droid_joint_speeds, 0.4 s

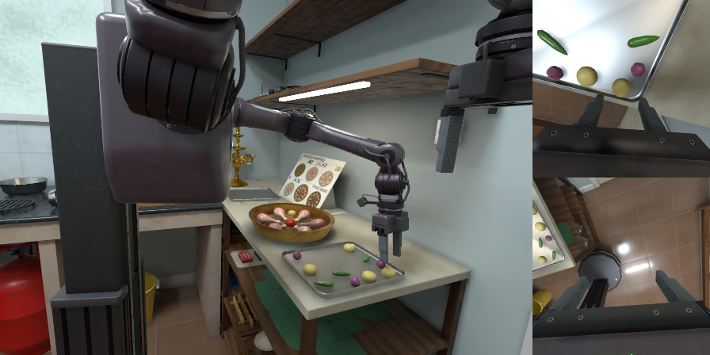R joints -13 139 28 114 -73 45 139, 421 -292 373, 0 0 -100, 0 -100 0, 110. L joints 83 17 -101 59 -68 4 68, 604 89 70, 6 -14 -99, 90 43 0, 56. Torso joints 779. Base. Camera 120 -542 410, 17 97 -19, 99 -16 5

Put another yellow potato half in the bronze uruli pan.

[0.00, 0.00, 0.00, 0.00, 0.00, 0.00, 0.00, 0.00, -0.04, -0.02, -0.01, -0.05, 0.04, -0.01, -0.03, 0.49, 0.000, 0.000, 0.000, 0.000]
